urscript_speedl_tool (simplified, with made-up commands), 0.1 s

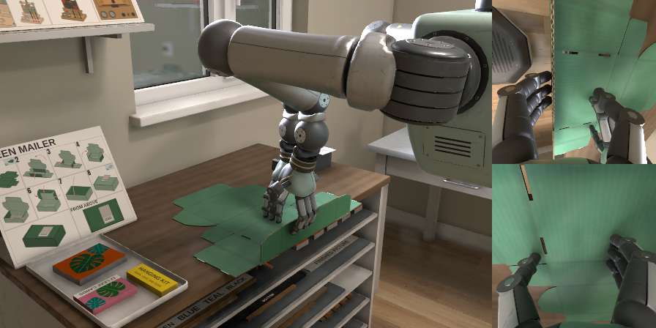R 109 581 1258, -6 100 3, -66 -2 -75, 108, tips 0 -64 145, 23 63 146, 0 62 147, -23 62 147. L 95 529 1095, -22 96 17, -72 -28 64, 66, tips 0 41 145, 23 -42 147, 0 -43 147, -23 -43 147. Base. Camera 1382, 0 34 94, 100 1 0

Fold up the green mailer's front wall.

right: speedl(in_tool([0.000, 0.000, 0.000, 0.00, 0.00, 0.00]), a=5)
right: rq_move(38)
right: set_thumb([0.000, 0.000, 0.000])
right: set_index([0.000, -0.017, 0.013])
right: set_middle([0.000, 0.000, 0.000])
right: set_ring([0.000, 0.000, 0.000])
left: speedl(in_tool([0.000, 0.103, 0.079, 0.34, -0.01, -0.02]), a=5)
left: rq_move(133)
left: set_thumb([0.000, 0.000, 0.000])
left: set_index([0.000, 0.003, -0.010])
left: set_middle([0.000, 0.018, -0.009])
left: set_ring([0.000, 0.015, -0.008])
set_base([0.000, 0.000, 0.00])
